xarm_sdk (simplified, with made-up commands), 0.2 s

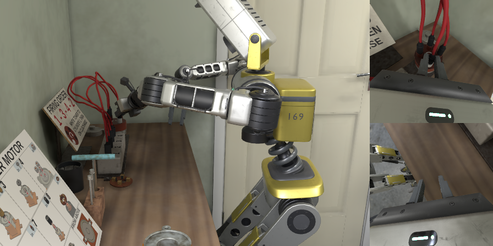R 318 -272 894, 10 56 -82, 98 -19 0, 36. L 536 -258 929, 61 -58 -54, -69 -72 0, 15. Base. Camera 178 1226 1351, 7 -95 -29, -100 -7 0
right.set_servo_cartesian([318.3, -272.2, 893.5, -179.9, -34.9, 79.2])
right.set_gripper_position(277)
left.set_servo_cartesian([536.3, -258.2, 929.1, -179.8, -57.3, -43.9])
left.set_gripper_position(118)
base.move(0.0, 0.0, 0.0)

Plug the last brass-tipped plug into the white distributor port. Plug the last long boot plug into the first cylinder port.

right.set_servo_cartesian([318.6, -272.3, 893.5, -179.8, -34.9, 79.2])
left.set_servo_cartesian([535.6, -257.4, 927.2, -179.7, -56.6, -43.9])
left.set_gripper_position(0)
base.move(-0.1, 0.1, 0.0)
